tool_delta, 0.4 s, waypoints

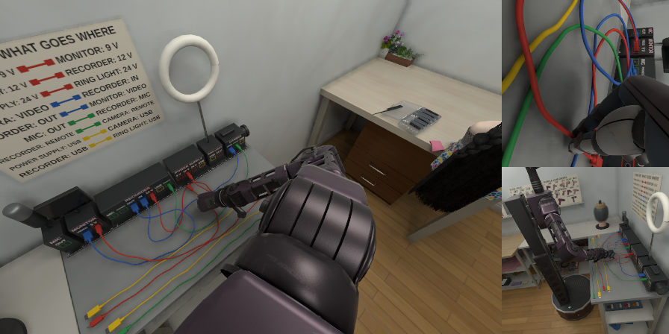R -173 680 355, -32 77 56, -89 -4 -46, 0, tips 13 35 106, 15 46 106, 5 37 54, -8 34 48, -18 34 43. Base. Head -59 52. Camera 697, 0 79 61, 100 0 0

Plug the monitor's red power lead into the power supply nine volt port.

R528510473514499517500t501510497i501488496m500500501r499502500l500501501 B500500500
